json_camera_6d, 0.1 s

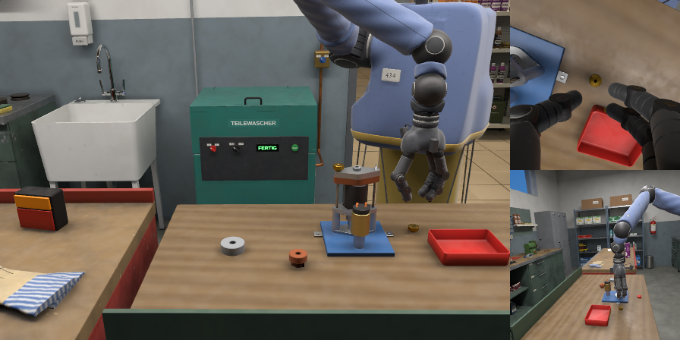R 414 57 1178, 2 94 34, 96 -11 25, 33, tips 0 -29 176, 15 27 178, -15 27 179. Base. Camera 578, -2 -94 -34
{"arm": {"position": [0.414, 0.057, 1.178], "rotation": [-0.276, -0.327, 0.904, 0.961, -0.109, 0.254], "gripper": 0.033, "thumb": [0.000, -0.029, 0.176], "index": [0.015, 0.027, 0.178], "middle": [-0.015, 0.027, 0.179]}, "base": [0.000, 0.000, 0.000]}

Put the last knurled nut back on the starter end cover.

{"arm": {"position": [0.415, 0.092, 1.190], "rotation": [-0.565, -0.275, 0.778, 0.825, -0.207, 0.526], "gripper": 0.033, "thumb": [0.000, -0.028, 0.176], "index": [0.015, 0.026, 0.178], "middle": [-0.015, 0.026, 0.178]}, "base": [0.000, 0.000, 0.001]}
